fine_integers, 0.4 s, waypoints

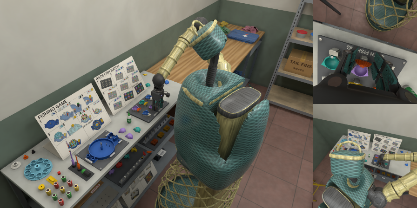R 475 -53 48, 0 0 -100, -25 97 1, 47. Camera -512 903 1137, 57 -55 -61, -67 -74 3
47509,-5300,4778,3989,-31140,-78,4673

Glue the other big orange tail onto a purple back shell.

47508,-5315,4488,4131,-31120,-77,5789
